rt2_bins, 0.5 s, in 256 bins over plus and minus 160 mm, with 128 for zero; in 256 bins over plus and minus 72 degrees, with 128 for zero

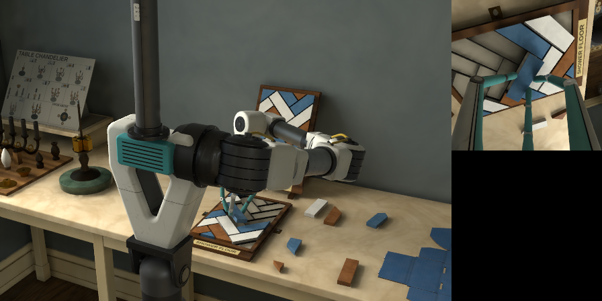R 482 42 49, -14 11 -98, -72 67 17, 34, tips 0 -30 199, 15 14 197, -14 14 197. Base. Camera -945 -664 916, 82 42 -38, 46 -89 0

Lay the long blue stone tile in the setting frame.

0 128 128 118 127 128 128 227 128 128 128 128 128 128 128 128 128 128 128 128
